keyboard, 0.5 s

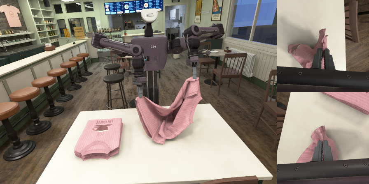R -18 447 911, 0 96 -28, -51 24 83, 2. L 330 350 933, 0 92 -39, -24 -38 -89, 6. Base. Camera 752, -3 42 91, 100 7 0

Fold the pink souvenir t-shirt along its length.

R> a43 r89 s1 k6 e11 l5 x1 L> d4 r59 s7 k5 q6 j2 x2
